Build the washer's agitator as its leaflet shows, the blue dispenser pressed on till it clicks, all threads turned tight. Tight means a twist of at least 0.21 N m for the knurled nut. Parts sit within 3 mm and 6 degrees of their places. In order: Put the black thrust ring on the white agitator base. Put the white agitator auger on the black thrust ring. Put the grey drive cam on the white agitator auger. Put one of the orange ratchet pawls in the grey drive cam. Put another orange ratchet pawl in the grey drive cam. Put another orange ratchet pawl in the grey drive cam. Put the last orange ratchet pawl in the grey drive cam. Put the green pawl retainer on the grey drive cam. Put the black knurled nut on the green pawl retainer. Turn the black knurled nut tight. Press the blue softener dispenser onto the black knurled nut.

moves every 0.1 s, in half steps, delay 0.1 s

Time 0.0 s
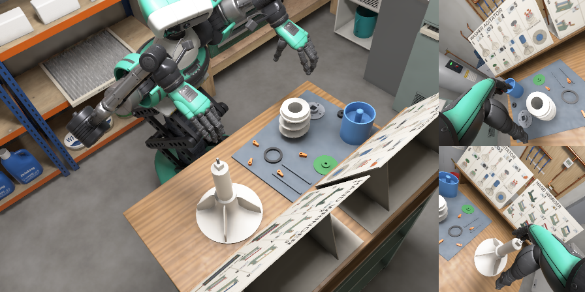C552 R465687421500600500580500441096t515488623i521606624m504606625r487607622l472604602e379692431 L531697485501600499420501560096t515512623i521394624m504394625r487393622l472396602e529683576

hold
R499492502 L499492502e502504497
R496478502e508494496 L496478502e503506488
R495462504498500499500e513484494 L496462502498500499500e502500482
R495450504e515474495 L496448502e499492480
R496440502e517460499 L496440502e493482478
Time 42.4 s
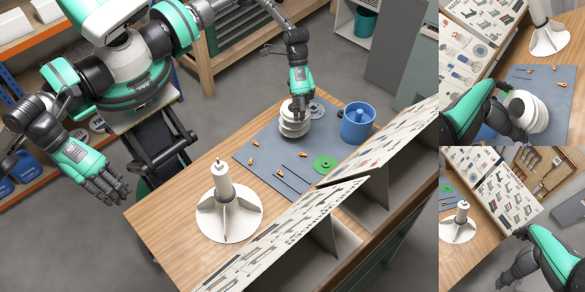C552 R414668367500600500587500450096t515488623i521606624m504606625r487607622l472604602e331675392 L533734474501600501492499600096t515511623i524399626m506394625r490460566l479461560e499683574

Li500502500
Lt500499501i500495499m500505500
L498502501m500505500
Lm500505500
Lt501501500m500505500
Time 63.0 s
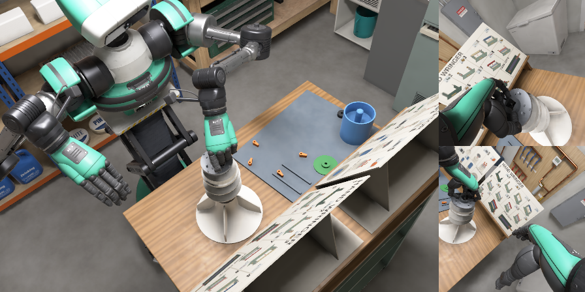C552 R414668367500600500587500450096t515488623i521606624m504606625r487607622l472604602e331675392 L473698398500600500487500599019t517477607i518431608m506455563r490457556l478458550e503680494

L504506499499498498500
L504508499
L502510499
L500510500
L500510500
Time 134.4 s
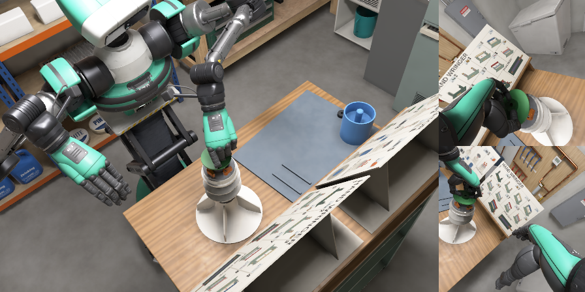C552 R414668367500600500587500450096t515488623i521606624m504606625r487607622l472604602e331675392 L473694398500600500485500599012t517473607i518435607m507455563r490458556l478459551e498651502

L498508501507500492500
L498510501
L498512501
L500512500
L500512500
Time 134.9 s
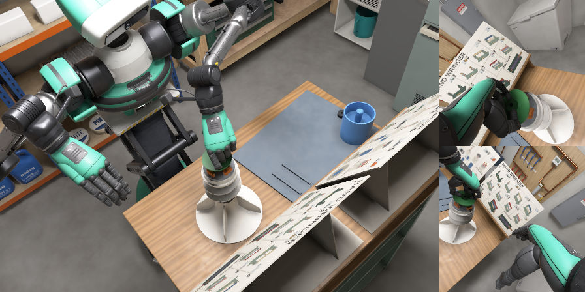C552 R414668367500600500587500450096t515488623i521606624m504606625r487607622l472604602e331675392 L473696398504600503485498599012t517472607i518435607m507455563r490458556l478459551e497651500

L500510500
L498508501
L498508501
L500510500
L500512500
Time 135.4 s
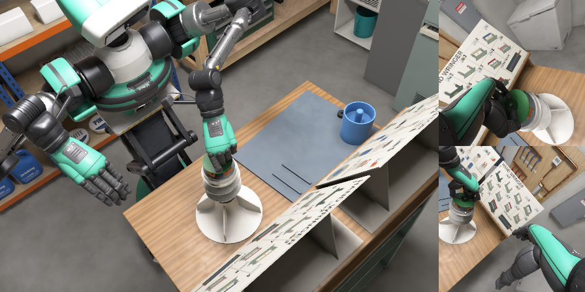C552 R414668367500600500587500450096t515488623i521606624m504606625r487607622l472604602e331675392 L473699398504600503485498599012t517472607i518435607m507455563r490458556l478459551e498652500

L500508500
hold
hold
hold
L498500501t500497499i501504499
L498502501t499500500i500501500
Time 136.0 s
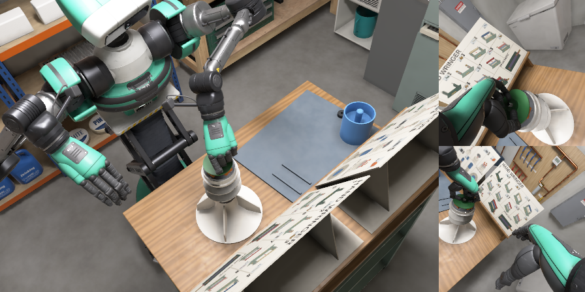C552 R414668367500600500587500450096t515488623i521606624m504606625r487607622l472604602e331675392 L474700398504600503485498599012t517472607i518435608m507455563r490458556l478459551e498653500

Lt500501500i500499500
Lt500502500i500498500
Lt500503500i500498500
Lt500503500i500497500
Lt500504499i499494500m500501504r500500503l500500502
Li499493500m500502507r500501504l500501503
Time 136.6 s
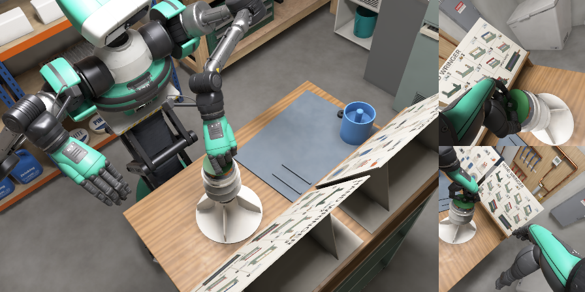C552 R414668367500600500587500450096t515488623i521606624m504606625r487607622l472604602e331675392 L473700398504600503485498599017t517476607i518433607m507455563r490458556l478459551e498653500

Lt500501500m500502507r500503505l501502506
L500478500i499496501m500500506r500501505
L502440499m500499505r500500504l500500503
L500426500i500500501r500499503l500500502e486474501
L498454501i500502500r500500502l500500502
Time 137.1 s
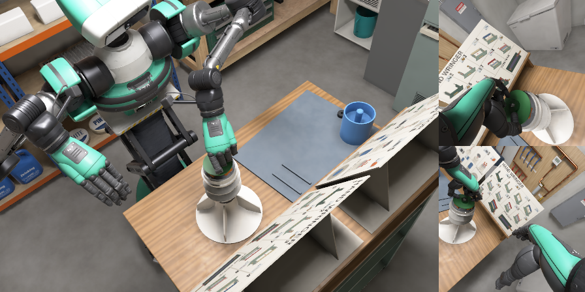C552 R414668367500600500587500450096t515488623i521606624m504606625r487607622l472604602e331675392 L474693398504600503485498599022t517478607i516426608m507457573r490460564l478460557e497650500

L500486503r500500502
Li500502500
hold
hold
hold
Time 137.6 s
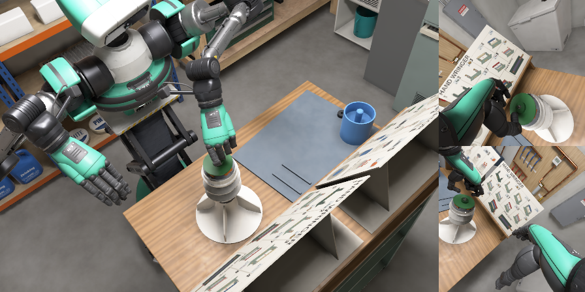C552 R414668367500600500587500450096t515488623i521606624m504606625r487607622l472604602e331675392 L474690398504600503485498599021t517478607i517428608m507456574r490460566l478460559e496649500

Lt500500501i500499502m500500501
Lt501505508i500492510m499499512
Lt501517516i501479517m498488533
Lt501528515i505472513m499459546
Lt500528507m500446537
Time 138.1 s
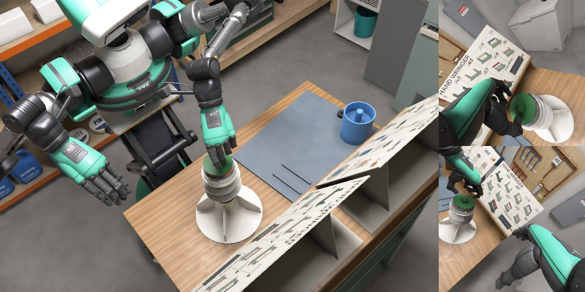C552 R414668367500600500587500450096t515488623i521606624m504606625r487607622l472604602e331675392 L473690398504600503485498599054t518494623i518406625m505444609r490460566l478460559e496649500

Lt499517501i506491501m502456518
Lt497508499i503495499m501473502
Lm501488499
hold
hold
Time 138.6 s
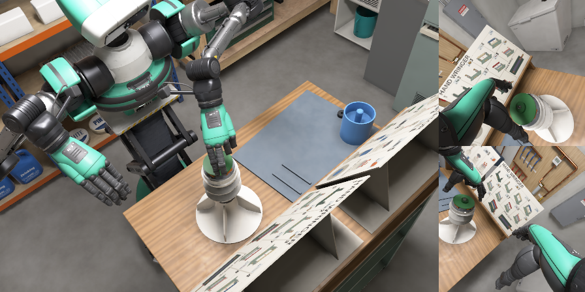C552 R414668367500600500587500450096t515488623i521606624m504606625r487607622l472604602e331675392 L473690398504600503485498599096t515512623i523395624m506394625r490460566l478460559e496649500

L526482523497490500500t500495501i500510501m500506500
L553464545496482501500t500489501i500515501m500512500
L574452564496474501500t500488501i500514501m500512500
L579454570498474501500t500487500i501512500m500512500e518488568
L582458571500472500500t500488500i501512500m500512500e513490568
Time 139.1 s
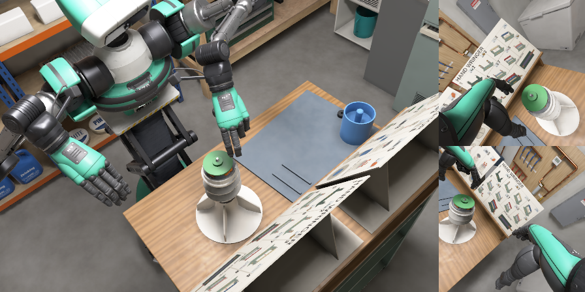C552 R414668367500600500587500450096t515488623i521606624m504606625r487607622l472604602e331675392 L486682409503600501470500595074t515499624i523412625m506408625r490460566l478460559e500648512

L582466568500472500500t500487500i500512500m500512500e513496564
L579484567503472500500t500487500i500506500m500512500e514506560
L580496569503472500500t500490500i500505500m500505500e516512562
L579516570500472500500t500497500i500504500m500505500e516518562
L580532569500470500500t500498500m500504500
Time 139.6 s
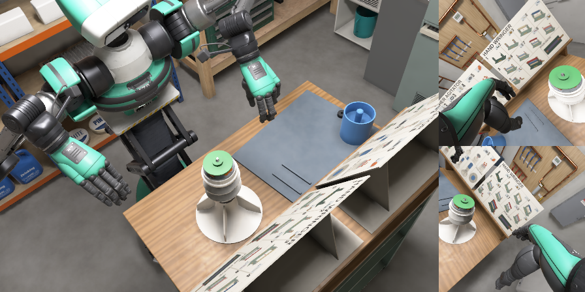C552 R414668367500600500587500450096t515488623i521606624m504606625r487607622l472604602e331675392 L506679426502600501448500585044t515482624i524424625m506422625r490460566l478460559e504650529

L579542570500472500500m500503500
L579550570502472499500t500493499i500503499m500504499r500500498l501500499
L578552569500472500500t500499500i500501500m500501500r500500501l500501500
L578552569500470500500i500499500r500500501e505534555
L578550569500470500500r500500501l500500501
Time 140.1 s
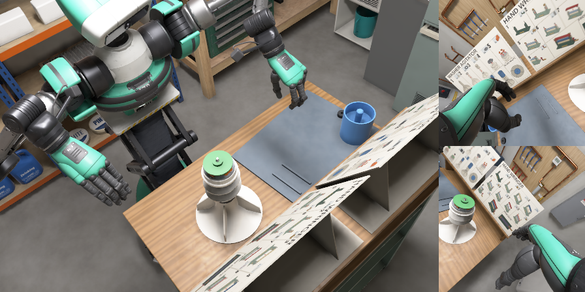C552 R414668367500600500587500450096t515488623i521606624m504606625r487607622l472604602e331675392 L525691443501600501428500570039t515480624i524427625m506426625r490460566l478461559e508659544

L578550569500472500500m500499500
L578550569500472500500
L579552570502472499500
L578550569502472499500
L578552569500472500500e495530535
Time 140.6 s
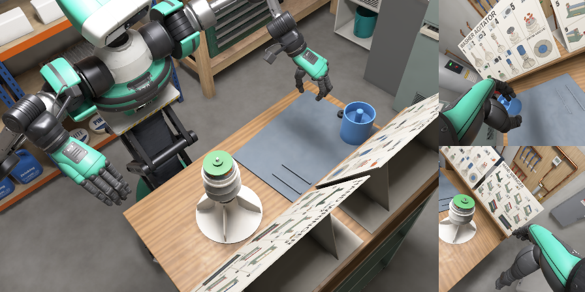C552 R414668367500600500587500450096t515488623i521606624m504606625r487607622l472604602e331675392 L545704460501600501414500550041t515481624i524425625m506425625r490460566l479461560e508669555

L578550569500472500500e493528533
L577550571500470500500e494528528
L576552570500470500500e493526526
L578550569499472498500
L578550569499472498500
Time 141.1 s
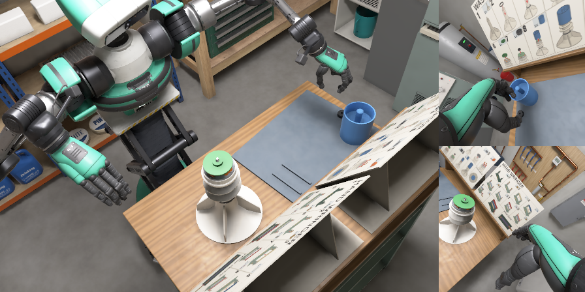C552 R414668367500600500587500450096t515488623i521606624m504606625r487607622l472604602e331675392 L564717477500600500404500528041t515481624i524425625m506425625r490460566l479461560e506676562

L576552567500472500500
L563554557502476499500
L548554544500482497500
L526558523500490497500
L509560508
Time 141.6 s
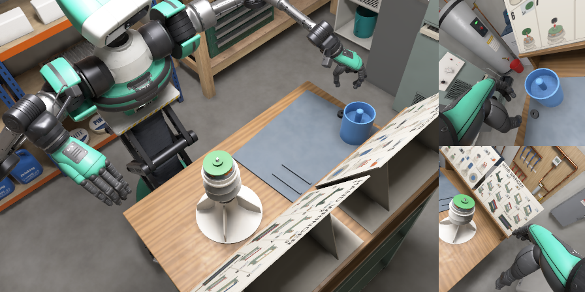C552 R414668367500600500587500450096t515488623i521606624m504606625r487607622l472604602e331675392 L578731490500600500400500510041t515481624i524425625m506425625r490460566l479461560e506680563

L500562500500500500500
L497562500
L500562500
L500562500
L500560500
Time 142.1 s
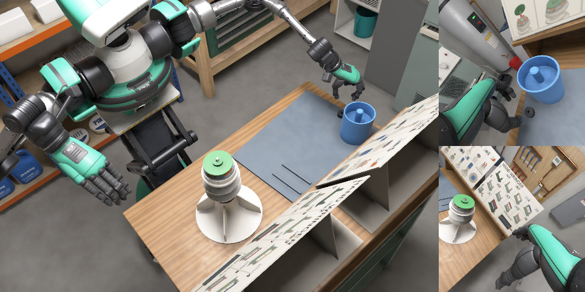C552 R414668367500600500587500450096t515488623i521606624m504606625r487607622l472604602e331675392 L579746490500600500400500510041t515481624i524425625m506425625r490460566l479461560e507682562

L498554501
L500536500
L500516500
hold
hold
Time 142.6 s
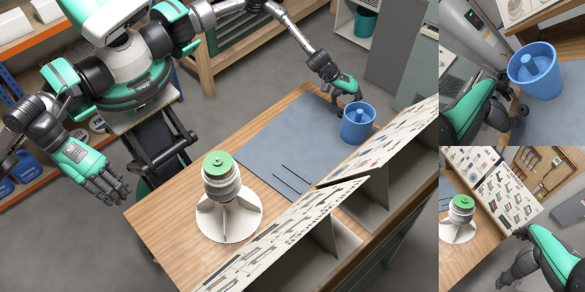C552 R414668367500600500587500450096t515488623i521606624m504606625r487607622l472604602e331675392 L579754490500600500400500510041t515481624i524425625m506425625r490460566l479461560e507683560

hold
hold
L499500498
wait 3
L499522498
L499544498498498501500
L497554500e503518490
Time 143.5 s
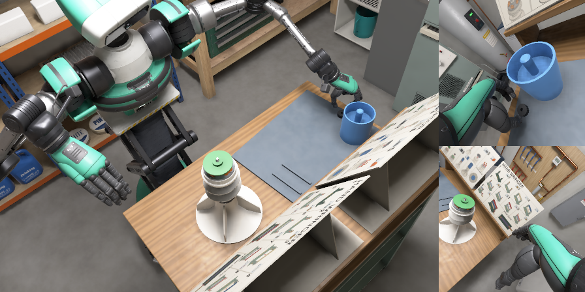C552 R414668367500600500587500450096t515488623i521606624m504606625r487607622l472604602e331675392 L578757490500600500400500510041t515481624i524425625m506425625r490460566l479461560e508683559

L500542500t500497500i500502500m500503500
L498526501t500495500i500505500m500505500
Lt500495500m500505500
L500502500t500496500i500505500m500505500
L500500500t500496500i500504500m500505500
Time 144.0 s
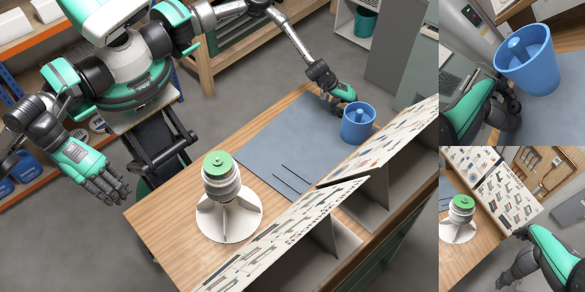C552 R414668367500600500587500450096t515488623i521606624m504606625r487607622l472604602e331675392 L578764490500600500400500509031t515476624i524430625m506430625r490460566l479461560e508686558

Lt500496500i500504500m500505500
Lt500496500i500505500m500505500
Lt499500500i500505500m500500499
Li500505500m500499500
Lt500495499i500501500m500503499
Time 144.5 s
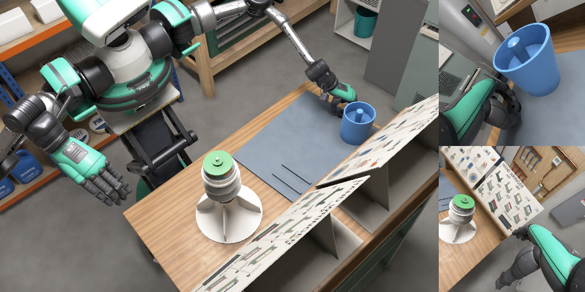C552 R414668367500600500587500450096t515488623i521606624m504606625r487607622l472604602e331675392 L578764489500600500400500509025t515475625i524436626m506434625r490460566l479461560e508686558

Lt501489498i499501499m500505499r500500498l500500498
Lr500500497l501500497
Li499503499m500505499r500500497
Lt501491498m500506498r500500497l501499497
Li500504499r500500497
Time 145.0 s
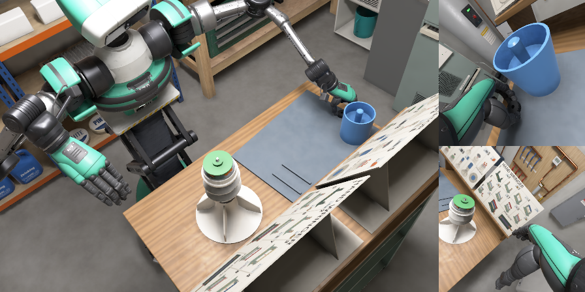C552 R414668367500600500587500450096t515488623i521606624m504606625r487607622l472604602e331675392 L578764489500600500400500509022t515472625i523436625m507435626r490460563l479461557e508686558

L500494500t501490497r500500497l500500498
L500468500m499506498r500500497l500500498
L500438500i499504499l500500498
L500420500r500499497l500499498
L500418500t501489498m500507498l500499498
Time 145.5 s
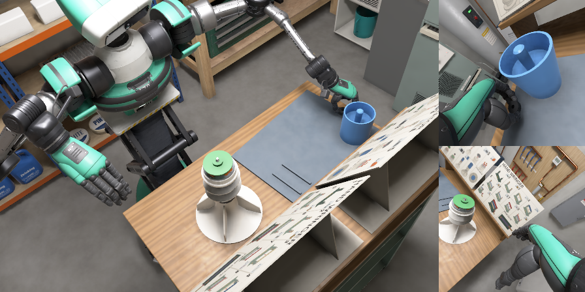C552 R414668367500600500587500450096t515488623i521606624m504606625r487607622l472604602e331675392 L578757490500600500400500509022t516472624i524436625m506435625r490460559l479460553e507685561

L499418498t501488497i499505498m500507497
L500420500t501487497r500499499l500499499
L498420497l500499499
L492422493r499499499
L474428477500498500500
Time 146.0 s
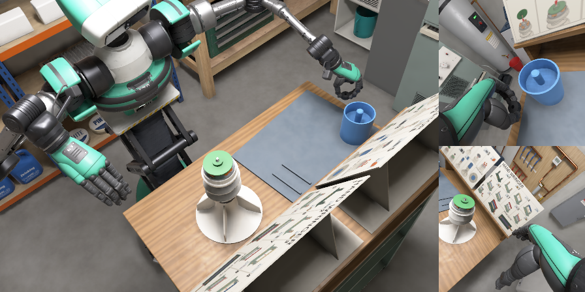C552 R414668367500600500587500450096t515488623i521606624m504606625r487607622l472604602e331675392 L578737489500600499400500509021t516472624i523436625m506435625r490458557l478458551e506683563

L452438459
L433448441502496499500e508480478
L425452434501496502500e509474470
L422452431501494502500e511472463
L420456431501494502500e512468457
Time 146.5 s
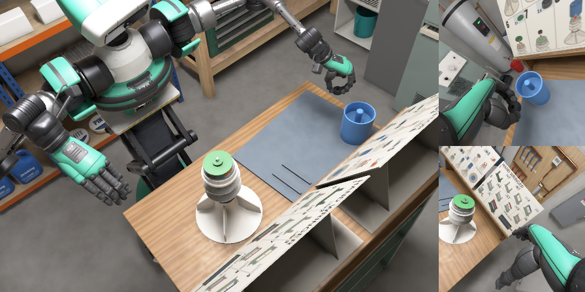C552 R414667367500600500587500450096t515488623i521606624m504606625r487607622l472604602e331675392 L564722477500600499400500506021t516472624i523436625m506435625r490458556l478458551e508678558

L421454430e513470452
L421452430500496500500e510464446
L420454431500494500500
L420452431500494500500
L420452431501496502500
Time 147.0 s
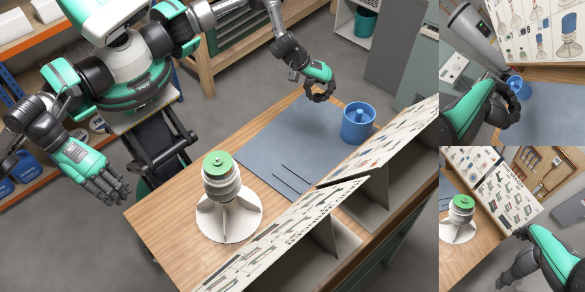C552 R414668367500600500587500450096t515488623i521606624m504606625r487607622l472604602e331675392 L544711460501600500400501501021t516472624i523436625m506435625r490458556l478458551e511669544

L421454430501496502500
L421454430501494502500e492456419
L422454431500494500500
L421454433500494500500
L420456431500496500500e475462417
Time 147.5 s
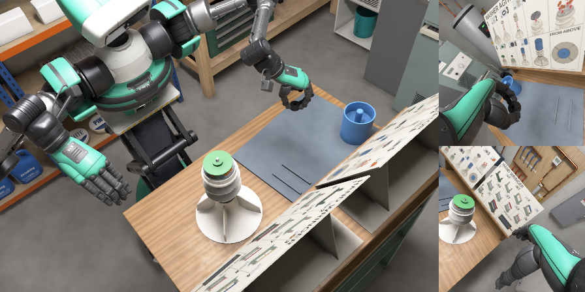C552 R414668367500600500587500450096t515488623i521606624m504606625r487607622l472604602e331675392 L525699443501600500400501496021t516472624i523436625m506435625r490458556l478458551e509660524

L420454431500496500500e462446420
L420454431500494500500e445428424
L420456431500494500500e434426427
L420462431500494500500t500487496i500504499m500507497r500499499e432444424
L418470429498496501500e427454425
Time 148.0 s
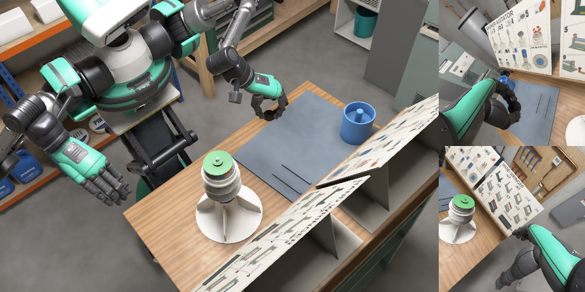C552 R414668367500600500587500450096t515488623i521606624m504606625r487607622l472604602e331675392 L505689426501600501400501492021t516472624i523436625m506435625r490458556l478458551e495645505

L417480428498496501500e429472424
L417486428500496500500e429488421
L414494428500494500500e430504418
L415498425e427516418
L417502428497496500500e434532420
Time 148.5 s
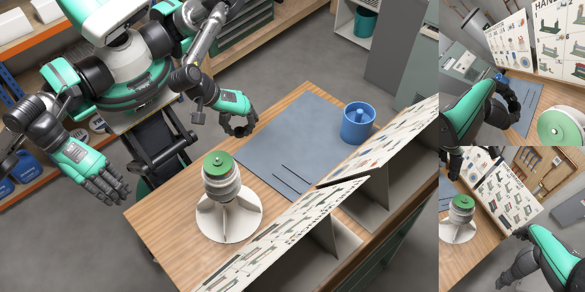C552 R414668367500600500587500450096t515488623i521606624m504606625r487607622l472604602e331675392 L484685408500600501401500487021t515472624i524436625m506435625r490457556l478458551e477642484

L438516447497496500500e457542437
L464530470e486542460
L487526487e502528483
L498512497500500500500e504518492
hold
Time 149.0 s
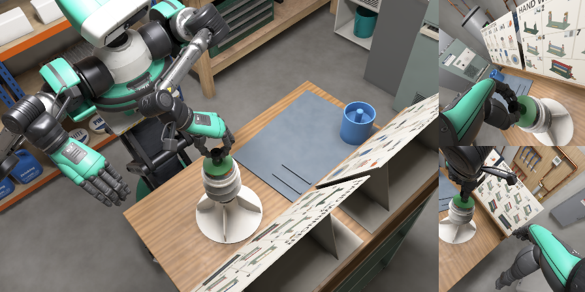C552 R414668367500600500587500450096t515488623i521606624m504606625r487607622l472604602e331675392 L473689397500600500401500485021t515472624i524436625m506435625r490457556l478458551e472650475

hold
hold
hold
hold
hold
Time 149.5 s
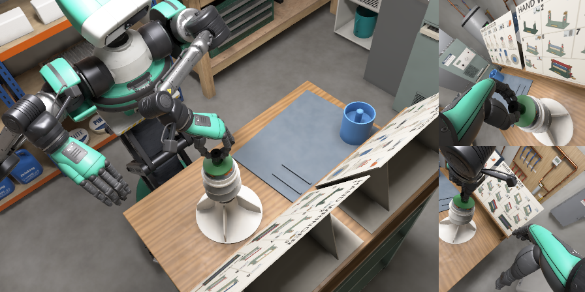C552 R414668367500600500587500450096t515488623i521606624m504606625r487607622l472604602e331675392 L473689398500600500401500485021t515472624i524436625m506435625r490457556l478458551e472651475

L500502500503500500500
L498506497507500499500
L496510495509500498500
L498510497506500498500
L499510498
L503510500
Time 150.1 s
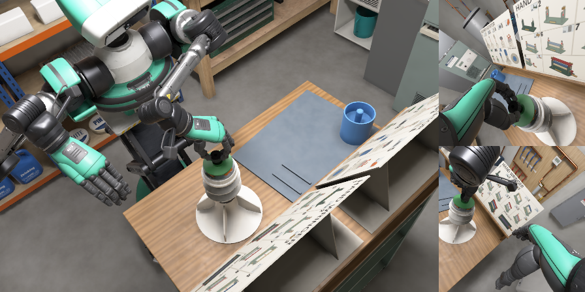C552 R414668367500600500587500450096t515488623i521606624m504606625r487607622l472604602e331675392 L473691397501600505401502485021t515472624i524436625m506435625r490457556l478458551e469652472

L501510502
L501498502
hold
L502498499
hold
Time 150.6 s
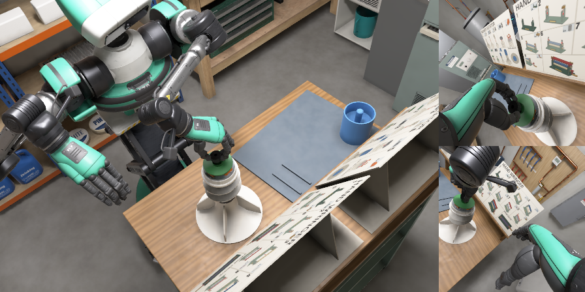C552 R414668367500600500587500450096t515488623i521606624m504606625r487607622l472604602e331676392 L473691397501600505401502485021t515472624i524437625m506435625r490457556l478458551e470652472

hold
hold
L500496500
L500492500
L500492500
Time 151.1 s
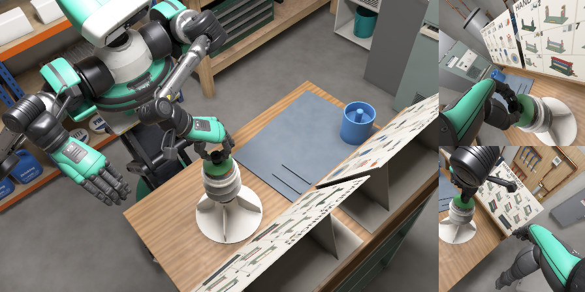C552 R414668367500600500587500450096t515488623i521606624m504606625r487607622l472604602e331675392 L473691397501600505401502485021t515472624i524437625m506435625r490457556l478458551e469652472

L500494500
hold
hold
L498498501
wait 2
Lt501488497m499508497
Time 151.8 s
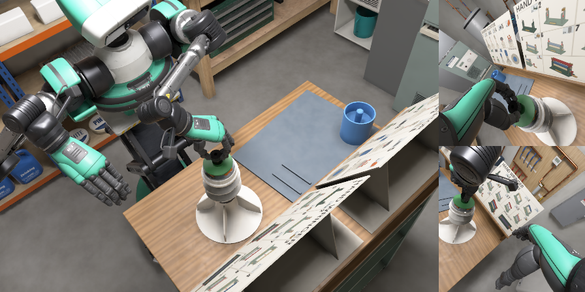C552 R414668367500600500587500450096t515488623i521606624m504606625r487607622l472604602e331675392 L473690397501600505401502485021t515472624i524437625m506435625r490457556l478458551e469652472

hold
hold
L503502500502500503500
L503504500507500505500
L503508500508500507500
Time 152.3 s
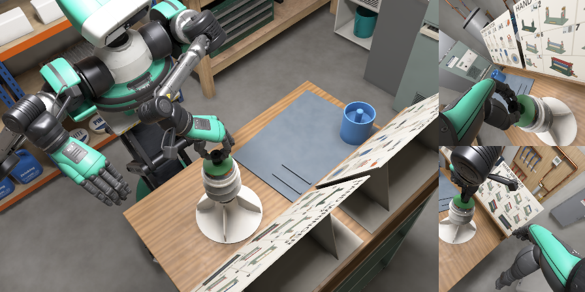C552 R414668367500600500587500450096t515488623i521606624m504606625r487607622l472604602e331675392 L473690397500600507401501485021t516472624i524437625m506435625r490457556l478458551e469653472

L500508500505500503500
L500510500
L500508500
L501508502
hold
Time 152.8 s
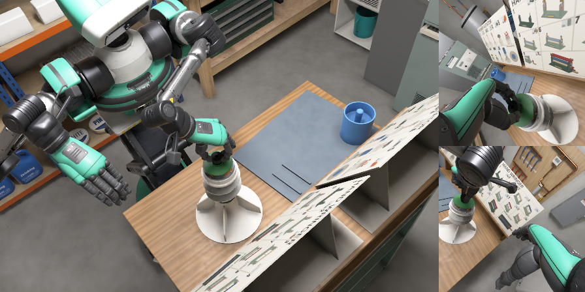C552 R414668367500600500587500450096t515488623i521606624m504606625r487607622l472604602e331675392 L473692397498600509401499485021t516472624i524436625m506435625r490457556l478458551e469654471

hold
L500500500
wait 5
Rt504502501i500502499
Rt531521502i501510496m500507499r500502499
Rt555551491i503526485m500518496r499512496l498504498
Rt554578471i505533477m500531489r497520491l494509493
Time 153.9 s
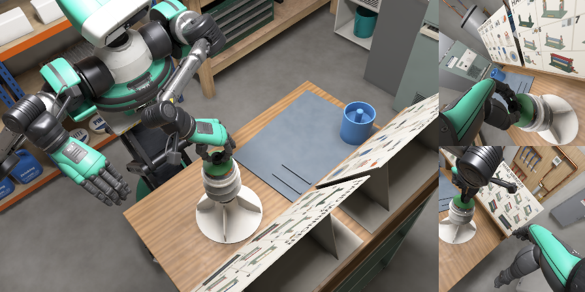C552 R414668367500600500587500450096t534499625i522610622m504611625r487608621l472604602e331675392 L473692397498600509401499485021t516472624i524436625m506435625r490457556l478458551e468654471

Rt519588454i505527478m500537480r496532480l490515487
Rt489567461i503517483m500524485r496524482l491515485
Rt480537478i501508491m501511491
Rt489511494i501503497m501504496r499501499l497503496
Rt493500504i501494506m500483512r500491508l498502498
